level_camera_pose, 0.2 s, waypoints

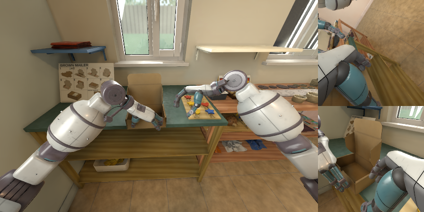R 123 318 472, -46 87 -17, -58 -15 80, 66, tips 21 15 153, 30 101 154, 6 101 154. L -68 403 435, -2 94 34, -100 -4 4, 116, tips 21 10 153, 30 -126 155, 6 -126 154. Base. Head -3 33. Camera 444, 0 54 84, 100 0 0
R531580368454587483442485580066t500500500i500500500m500500500 L483601359498594534400496504116t500500500i500500500m500500500 B500500500 E500500

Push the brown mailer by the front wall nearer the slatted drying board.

R531580368454587482442485580067 L484601366498594534400496506116t500499500 E500501
